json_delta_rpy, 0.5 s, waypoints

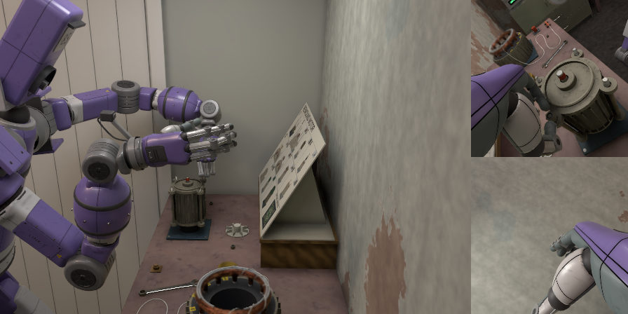R 545 -237 490, 83 53 18, 52 -85 10, 96, tips 15 -12 123, 21 106 124, 4 106 125, -13 107 122. L 531 264 164, 1 2 -100, 14 99 2, 9, tips 17 -30 106, 18 -64 108, 6 -44 72, -10 -40 65. Base. Camera 525 -1099 747, 7 93 -35, 100 -8 0

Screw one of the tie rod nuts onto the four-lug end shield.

{"right": {"position": {"x": 0.0, "y": -0.4, "z": -0.8}, "rotation": {"roll": 0.0, "pitch": 0.1, "yaw": -0.2}, "thumb": {"thumb_x": 0.0, "thumb_y": 0.1, "thumb_z": 0.0}}, "left": {"position": {"x": -0.2, "y": 2.3, "z": -0.1}, "rotation": {"roll": -0.9, "pitch": 0.1, "yaw": 54.8}, "thumb": {"thumb_x": 0.0, "thumb_y": -0.1, "thumb_z": 0.0}, "index": {"index_x": 0.0, "index_y": -0.1, "index_z": 0.1}, "middle": {"middle_x": 0.0, "middle_y": -0.3, "middle_z": 1.5}, "ring": {"ring_x": 0.0, "ring_y": 0.0, "ring_z": 0.3}}, "base": {"forward": 0.4, "left": -0.3, "turn_left": 0.0}}
